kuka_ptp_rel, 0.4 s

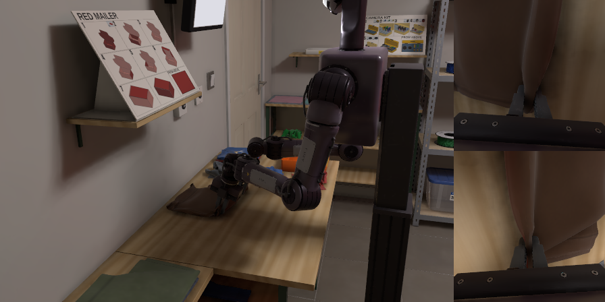R joints -5 7 -16 99 2 -74 -73, 478 -153 803, 32 0 -95, 95 -2 32, 8. L joints 9 8 -37 89 -3 -76 -51, 489 39 802, 32 -1 -95, -95 2 -32, 14. Torso joints 805. Base. Camera -115 1338 1512, 38 -87 -32, -92 -39 -2

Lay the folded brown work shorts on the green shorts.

R: PTP_REL {A1 -0.13, A2 2.25, A3 -1.56, A4 4.90, A5 1.31, A6 0.46, A7 1.27}
R: GRIP(4.5)
L: PTP_REL {A1 1.15, A2 3.06, A3 -2.58, A4 5.28, A5 1.94, A6 -0.37, A7 1.64}
L: GRIP(7.7)
